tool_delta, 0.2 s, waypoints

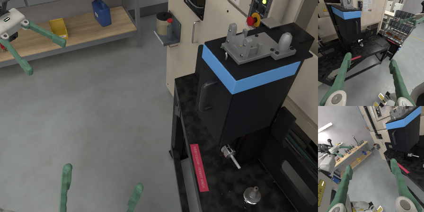R -107 502 248, 4 28 96, 94 31 -13, 124. L -328 524 658, 78 47 -41, -48 3 -88, 124. Camera 2048, 0 75 66, 100 0 0

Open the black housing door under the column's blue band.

hold
